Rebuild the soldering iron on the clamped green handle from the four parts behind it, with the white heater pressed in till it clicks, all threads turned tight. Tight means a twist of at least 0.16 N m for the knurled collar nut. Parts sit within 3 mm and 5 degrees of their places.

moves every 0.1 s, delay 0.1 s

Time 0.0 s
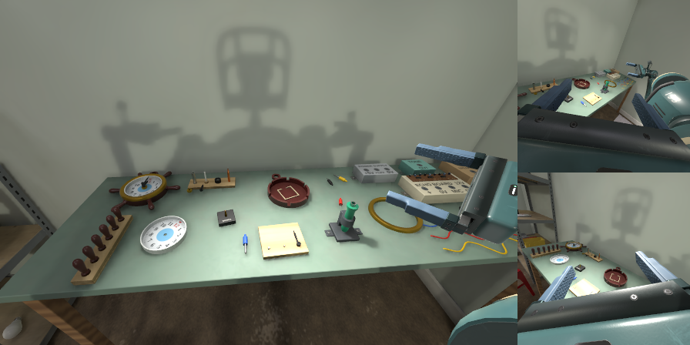C534 R559549325431507572565462566110e590614254 L426531275574506567567494426110e388602227 E486534

hold
R500497500 L500497500
R500490500e501491501 L500490500e499490500
R500482500e500482500 L500482500e500482500
R500476500e501477501 L500476500e499476500
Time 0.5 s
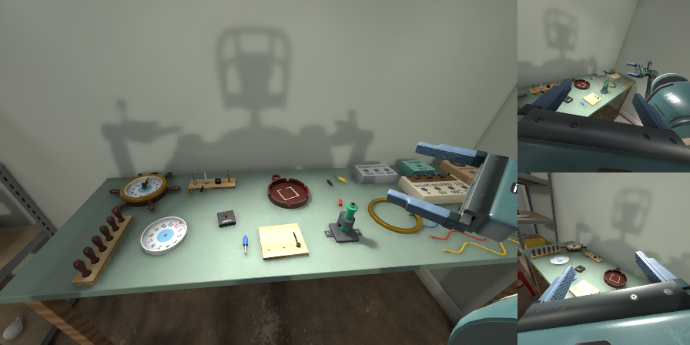C534 R559549325431507572565462566110e590615255 L426530275574506567567495426110e388602227 E486534

R500475500e503476502 L500475500e497475501
R500476500e502477502 L500476500e498476500
R500482500e497481497 L500482500e504482499
R500491500e493488495 L500491500e507491499
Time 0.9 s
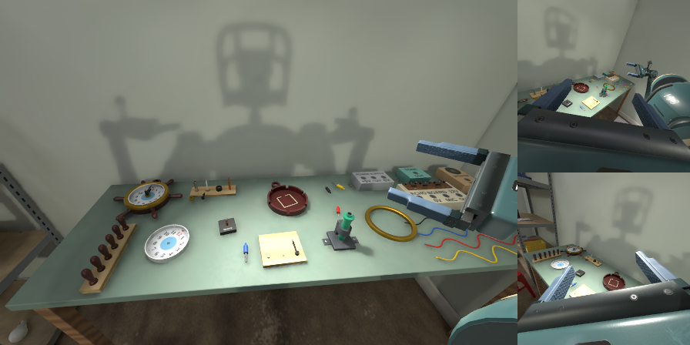C534 R559548325431507572565462566110e591614255 L426529275574506567567495426110e387601227 E486534

hold
hold
hold
hold
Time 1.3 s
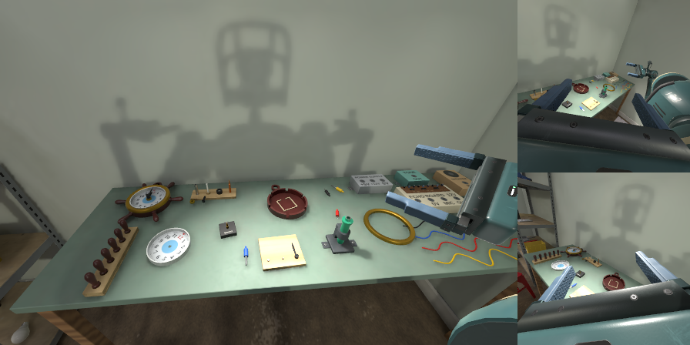C534 R559550325431507572565462566110e589614254 L426531275574506567567494426110e389602227 E486534

hold
B501499495
B502496484
B503492469
B505489456
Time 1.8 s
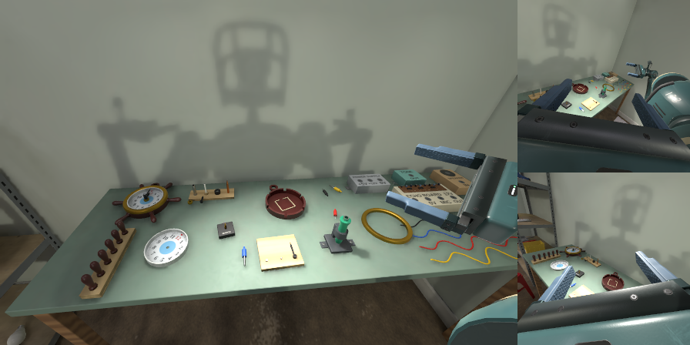C533 R559549325431507572565462566110e591614253 L426531275574506567567494426110e389602229 E486534

B506486444
B507483435
B507481428
B508480425
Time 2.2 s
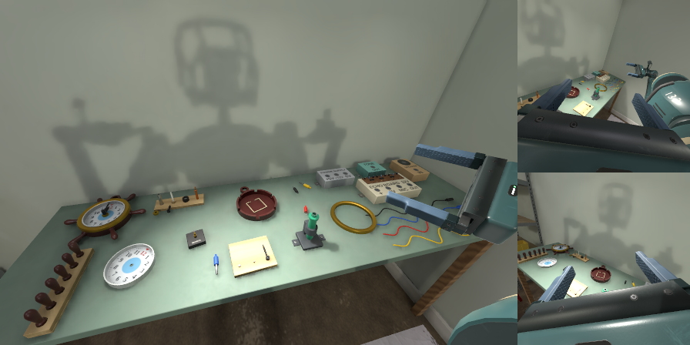C534 R559550325431507572565462566110e590614254 L426531275574506567567494426110e389602227 E486534

B508480423
B508481425
B507482429
B506484436
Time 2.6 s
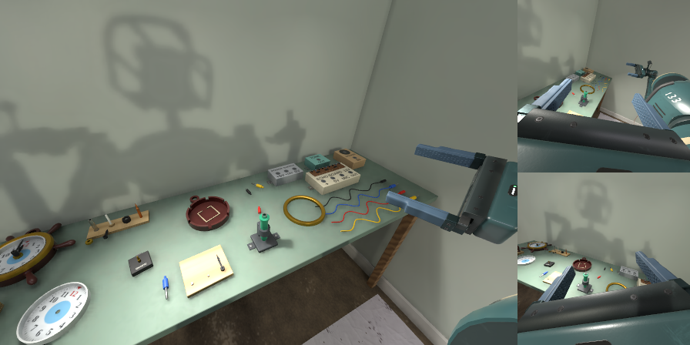C534 R559550325431507572565462566110e590614254 L426531275574506567567494426110e389602227 E486534

B505486445
B505489456
B504493469
B502496484
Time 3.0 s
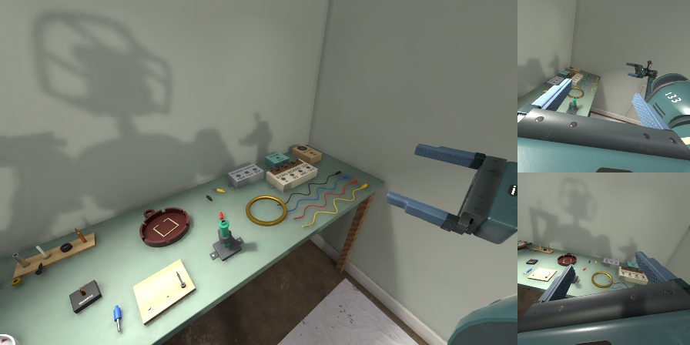C534 R559550325431507572565462566110e589614254 L426531275574506567567495426110e388602227 E485534

hold
hold
hold
hold
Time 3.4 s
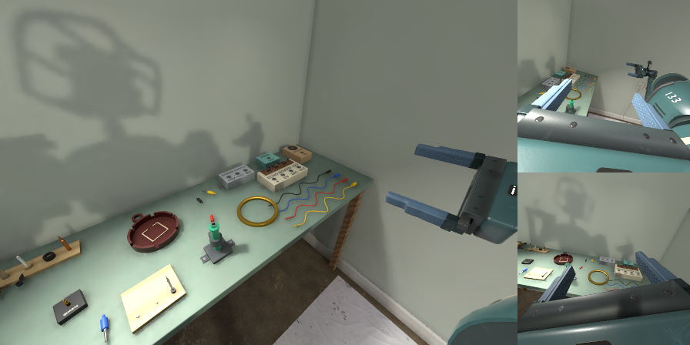C533 R559550325431507572565462566110e589614254 L426531275574506567567495426110e388602227 E486534

hold
E502500
E518500
E547500
E581500
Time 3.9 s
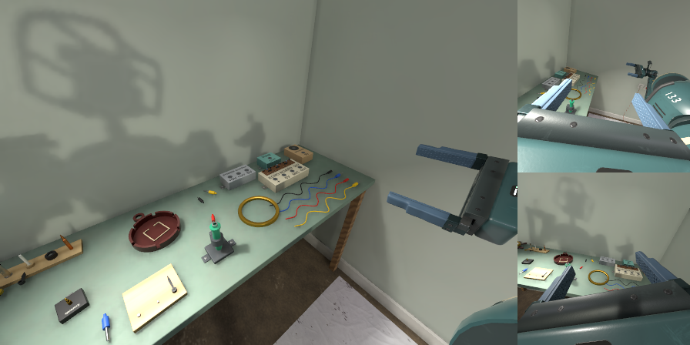C534 R562550323433507574567462564110e590614251 L428531277576506564564494424110e388602231 E487534

E609500
E622500
E618500
E595500
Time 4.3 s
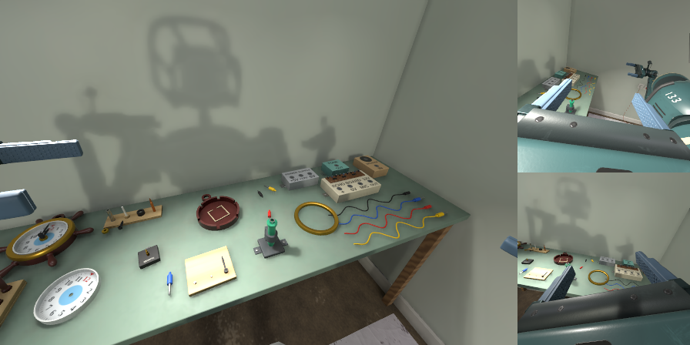C534 R596550287471507595588462529110e591614210 L455531303596506526526494404110e399602278 E513534

E560500
hold
hold
hold
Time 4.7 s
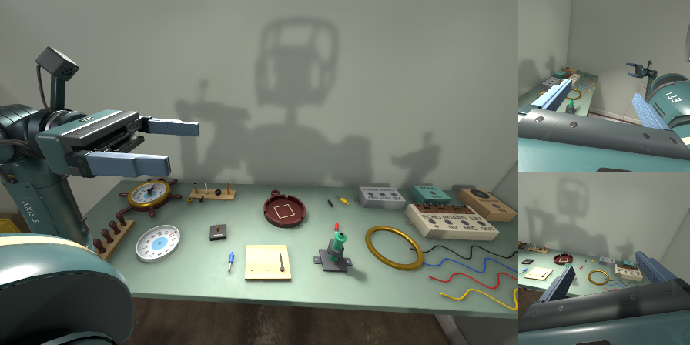C534 R607550260496507600592462506110e582614187 L475531312600506500500494400110e415602302 E527534

hold
hold
hold
L499506506499498501460
L497513514499496502460
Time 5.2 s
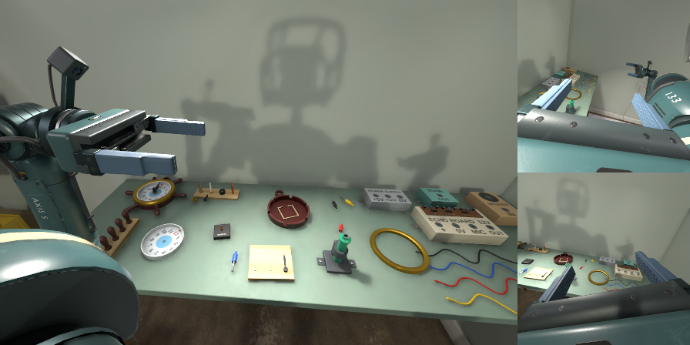C534 R608550259498507600592462505110e582614186 L476532313600507500500494400110e416602302 E528534

L494522525497492504460
L492529533496488506460
L490534538495486508460
L490536539495485508460
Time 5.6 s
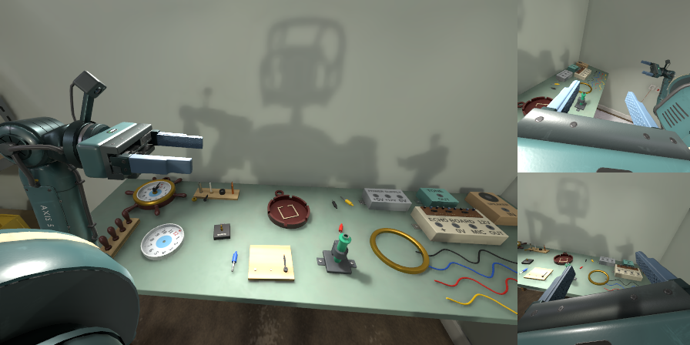C534 R608550259498507600592462505110e582614186 L473541323598513512513490401079e416605297 E528534

L489537541495485508460
L489538542495484508465
L488540543495484508500
L488540543495484508500
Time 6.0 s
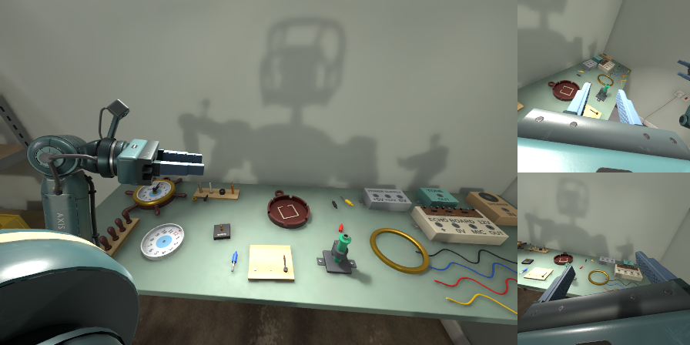C534 R608550259498507600592462505110e582614186 L468559343590527533538485409038e415610288 E528534

L487539543495484509500
L487539543495484509500
L487540543495484508500e501502497
L487539543495483508500e503502499
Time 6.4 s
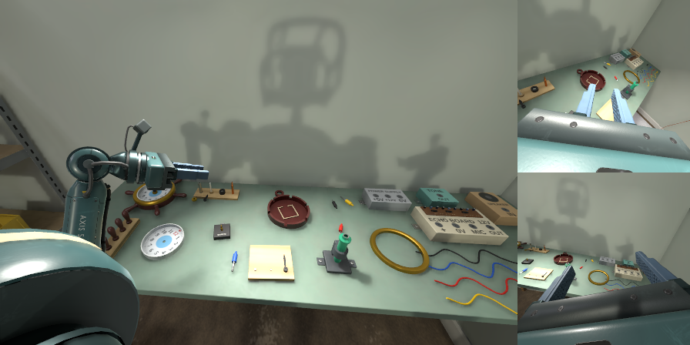C534 R608550259498507600592462505110e582614186 L463574359578539548557484419030e414610285 E528534

L487539542495483508500e503500502
L486539542495484508500e502499505
L486539542495484508500e504499508
L486538543495484508500e506498511
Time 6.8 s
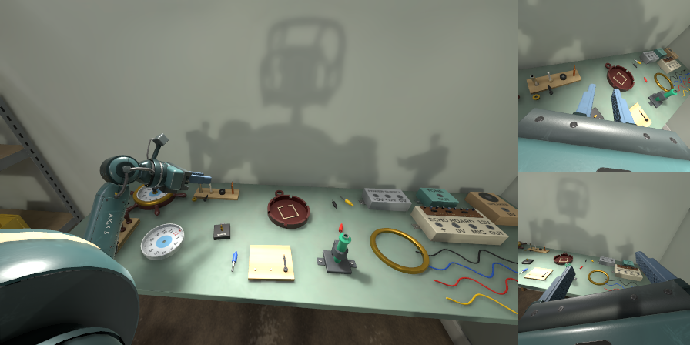C534 R608550259498507600592462505110e582614186 L457591377561552560576486436030e415611286 E528534

L486538542495483508500e508498514
L486538542495483508500e510498516
L487537541495484508500e512497519
L487536540496485508500e515496521
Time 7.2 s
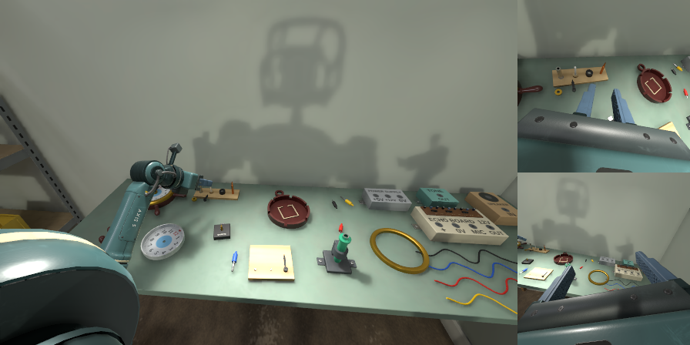C534 R608550259498507600593462505110e582614186 L450609396536564568591492459030e420610293 E528534

L489533537496486507500
L491529533497488506500
L493525529498491504500
L495523526499494502500
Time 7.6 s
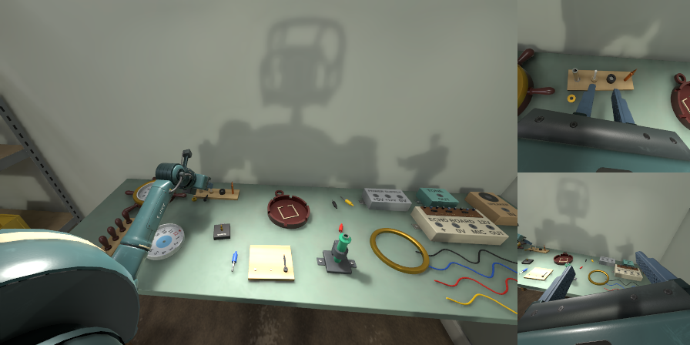C534 R608550259498507600592462505110e582614186 L446622409520570569596499473030e424608299 E528534

L497518521
L499513516
L500506509e499495506
hold
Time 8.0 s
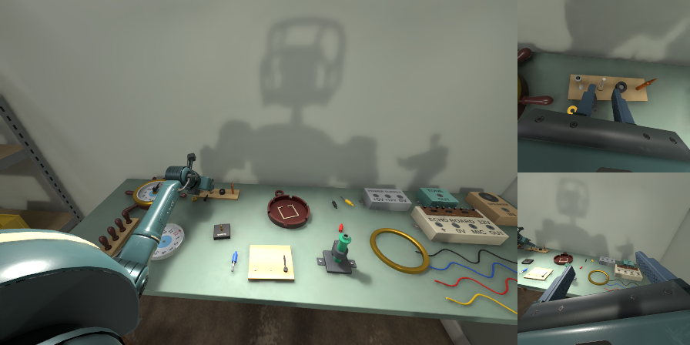C534 R608550259498507600592462505110e582614186 L444629417517571569597500477030e428605305 E528534

hold
hold
L501506510500500501494
L502513518
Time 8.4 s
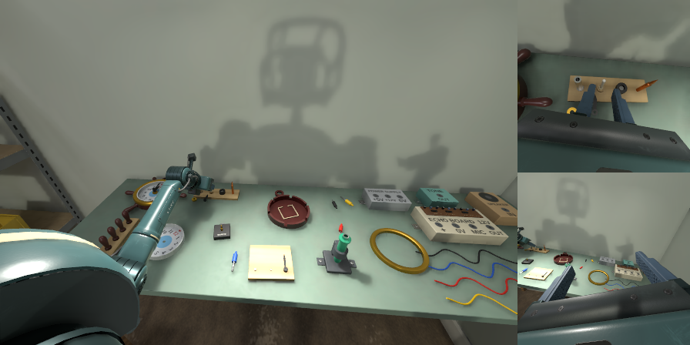C534 R608550259498507600592462505110e582614186 L444629417517571569597500477030e427605305 E528534

L503514518
L503511512
L501506506e500496505
L500503502e497498501
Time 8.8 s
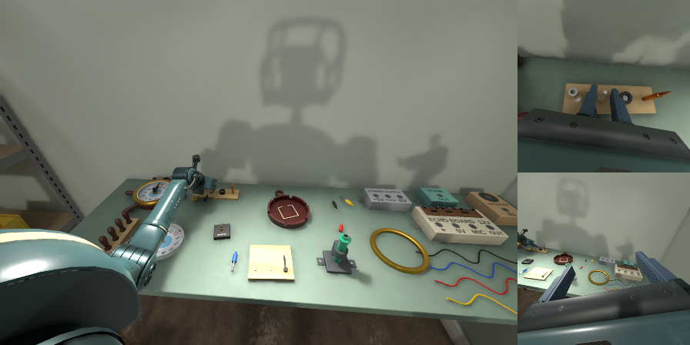C534 R608550259498507600592462505110e582614186 L445635424516571569597500477024e431602311 E528534

hold
hold
L500499500500500500476
hold
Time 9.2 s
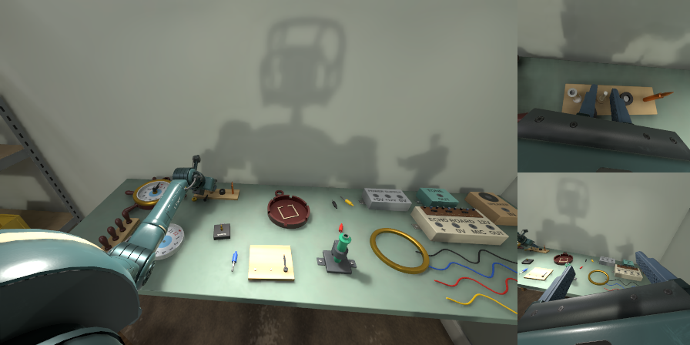C534 R608550259498507600592462505110e582614186 L445635424516571569597501477023e430602311 E528534

hold
L500500500
hold
hold
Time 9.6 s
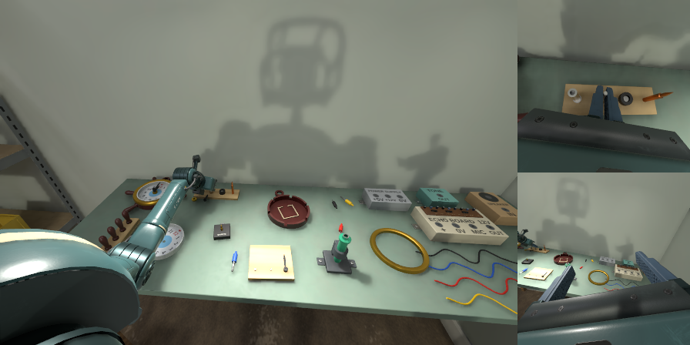C534 R608550259498507600592462505110e582614186 L445635424516571569597501477005e430602311 E528534

L500499500
L500491500
L500482500
L503477498500503500500
L507478496500505500500
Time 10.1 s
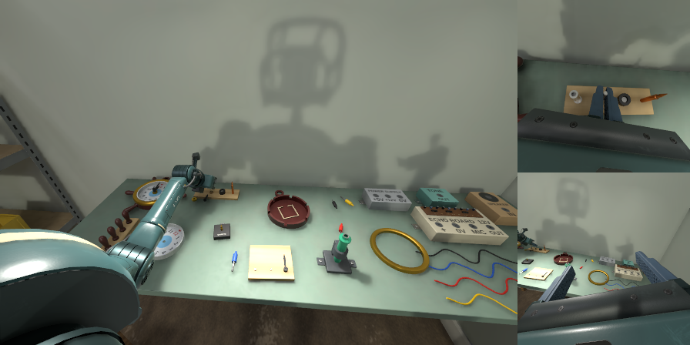C534 R608550259498507600592462505110e582614186 L445630424516571569597501477005e429601312 E528534

L515478490500508500500
L523479484500511500500
L531480478500514500500
L538481474500517499500e499505494
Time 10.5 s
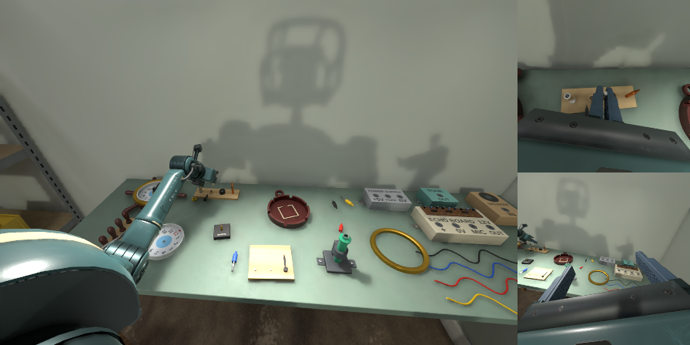C534 R608550259498507600592462505110e582614186 L453621419525571566593501464005e426601310 E528534

L543482471500519500500e502505495
L545484469500519500500
L546485467499519500500
L546485466499519500500
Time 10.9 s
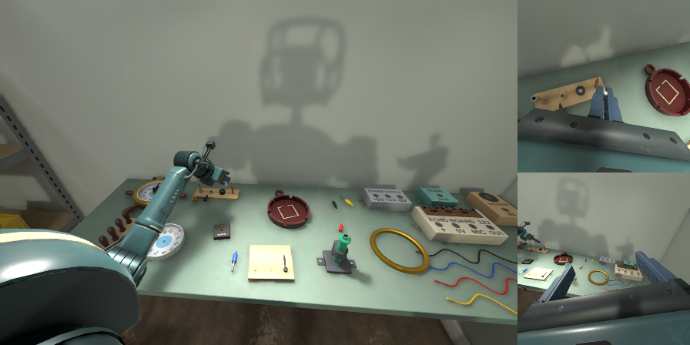C534 R608550259498507600592462505110e582614186 L469614408539571559582501443005e426602309 E528534

L547486466500520500500e508502501
L547487467500520499500e511502502
L547488467500519499500e512501504
L546488466500519500500e513500506
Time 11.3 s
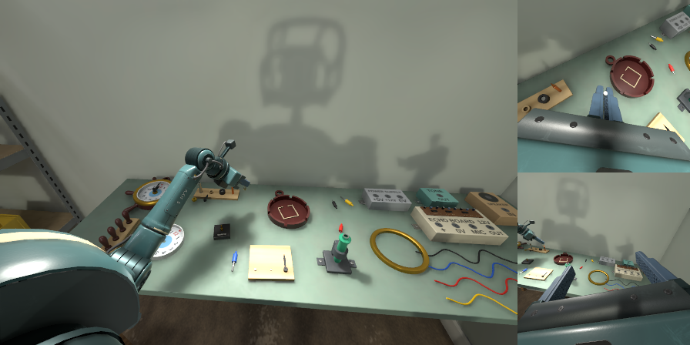C534 R608550259498507600592462505110e582614186 L488608394554571545563501423005e429603309 E528534

L545489465499519500500e516500506
L546489465499519500500e519499507
L546491466500519500500e520498507
L545491466500519500500e522498508
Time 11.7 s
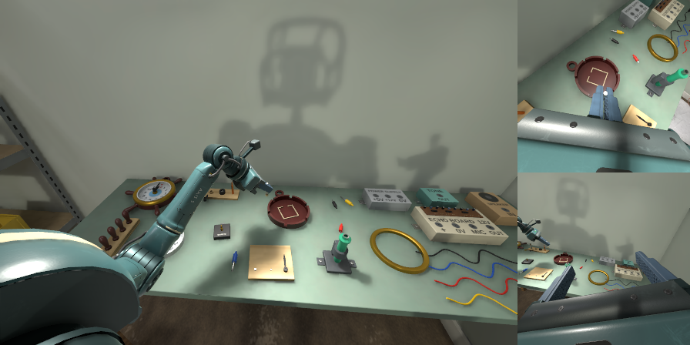C534 R608550259498507600592462505110e582614186 L511603378565571526537501407005e438603312 E528534

L545492465500520500500e524497508
L545493465500519500500e526496507
L545494465499519500500e528496506
L544494465499519500500e530495505
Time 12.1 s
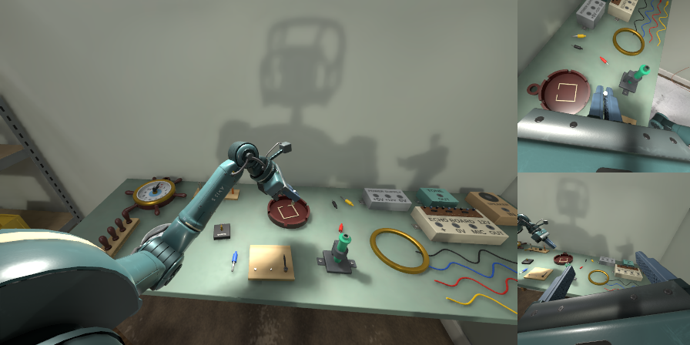C534 R608550259498507600592462505110e582614186 L530600364570571507509501400005e449601315 E528534

L543495466500518500500e530495504
L541497468500516499500e529495502
L536500472500511499500e525497499
L530502477500505500500e521500496
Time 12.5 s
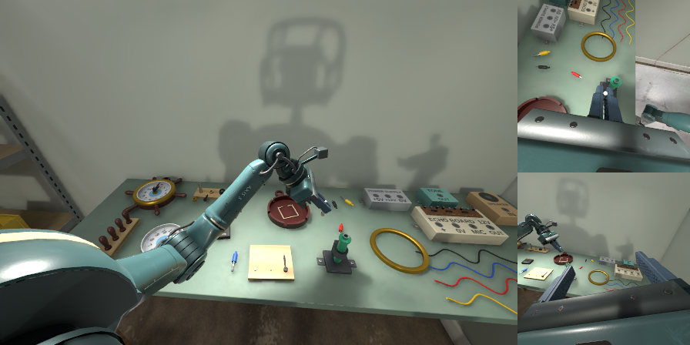C534 R608550259498507600593462505110e582614186 L546598351569571491487501401005e458600317 E528534

L525507481
L522511484
L514513491
L505513497
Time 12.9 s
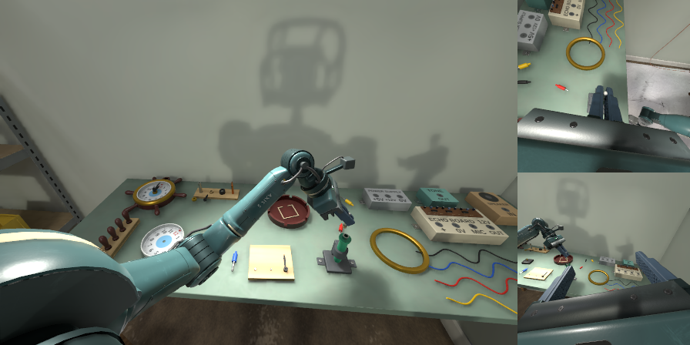C534 R608549259498507600593462505110e582614186 L558601343569572488482501402005e465600315 E528534

L500508500
hold
L500500500
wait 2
L499502500
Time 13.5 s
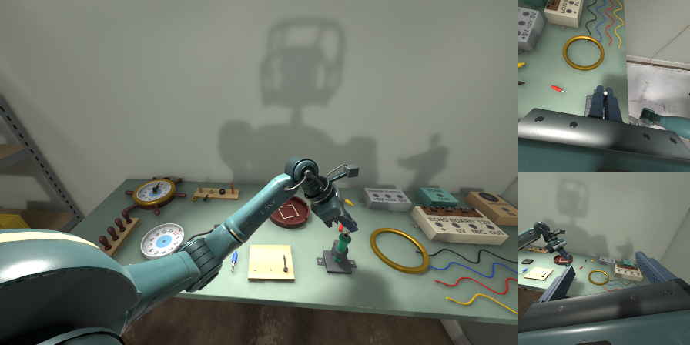C534 R608549259498507600592462505110e582614186 L559604342569571488482501402005e465601313 E528534

L498503500
L498505500
L499506500
L500506500
